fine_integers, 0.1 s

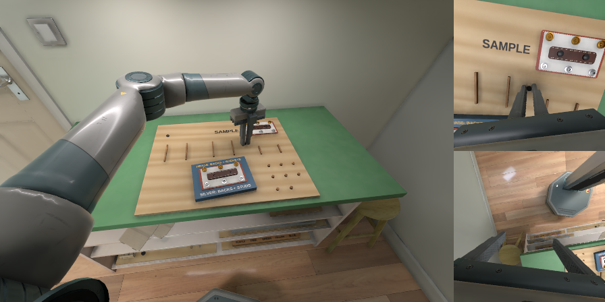R 347 -493 318, 0 0 -100, 0 100 0, 128. L 723 65 25, 0 0 -100, 58 -82 0, 15. Base. Head 12 44. Camera 135 15 543, 70 16 -70, 22 -98 0
34714,-49294,31849,-2,-31396,-30,12800,72276,6480,2468,-29913,-9503,-27,1522,0,0,0,2173,7728

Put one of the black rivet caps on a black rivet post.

34735,-49307,31837,-2,-31406,-14,12800,72252,6552,2470,-29902,-9501,-14,0,-13,10,-2,2173,7728
